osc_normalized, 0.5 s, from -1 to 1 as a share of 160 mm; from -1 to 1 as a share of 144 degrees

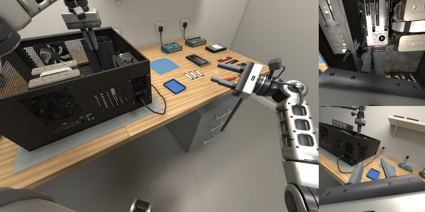R 568 -83 166, 32 95 0, 82 -28 51, 50. L 579 424 208, 8 3 -100, -46 89 -1, 8. Camera 119 20 409, 68 18 -72, 25 -97 0

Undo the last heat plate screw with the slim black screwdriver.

[0.000, -0.001, 0.000, 0.000, 0.000, 0.000, 0.09, 0.031, 0.016, -0.253, -0.002, 0.010, -0.021, 1.00]
